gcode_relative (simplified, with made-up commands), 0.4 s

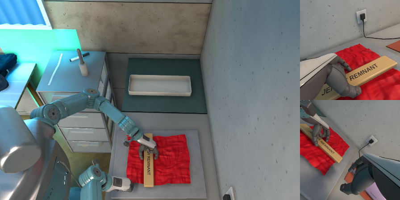R 428 22 118, 0 0 -100, 100 7 0, 27, tips 15 17 125, 15 76 126, 6 43 75. L 529 220 32, 4 -42 -91, -100 -8 0, 37, tips 15 -11 124, 15 -82 126, 6 -43 72. Camera 567 -306 1194, -4 62 -79, 100 6 0

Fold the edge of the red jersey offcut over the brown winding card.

T1 G91 G1 X4.2 Y18.1 Z-9.9 A0.0 B0.0 C0.0 S27.0
T2 G91 G1 X-5.8 Y6.5 Z34.2 A1.5 B0.0 C-0.5 S35.2
T2 M100 (thumb) 0.0 -2.2 0.0
T2 M100 (index) 0.0 1.9 0.0
T2 M100 (middle) 0.0 -0.6 1.9
